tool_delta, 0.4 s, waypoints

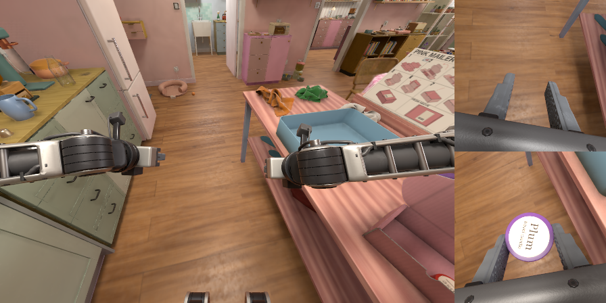R 150 358 282, 0 80 60, 100 0 0, 54. L -224 338 316, 3 74 68, 100 1 -5, 40. Base. Head 0 45. Camera 1317, 0 71 71, 100 0 0

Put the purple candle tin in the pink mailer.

R500500500500500500490 L500501500500500500500 B410497529 E500500
